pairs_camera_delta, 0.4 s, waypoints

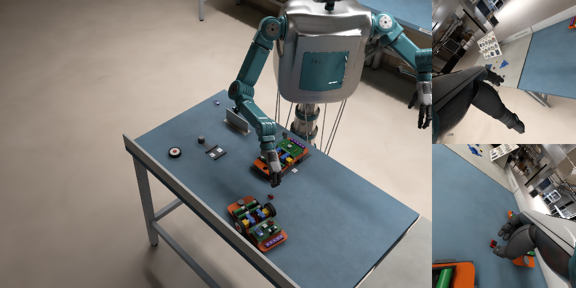R 234 150 1739, 1 77 64, 17 63 -76, 25, tips 15 27 125, 24 67 126, 6 67 125. L 776 -109 1643, 0 72 69, -4 -69 72, 96, tips 15 12 123, 21 -106 124, 4 -106 125. Base. Camera 1389, 0 -72 -69

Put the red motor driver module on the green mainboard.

R: position x=-16 y=+34 z=-13 rotation rx=-0.7 ry=-6.7 rz=-6.8 grip=+1 thumb thumb_x=+0 thumb_y=+0 thumb_z=+0 index index_x=+0 index_y=+0 index_z=+0 middle middle_x=+0 middle_y=+0 middle_z=+0 | L: position x=+0 y=+0 z=+0 | base forward=+0 left=+0 turn_left=+0.0
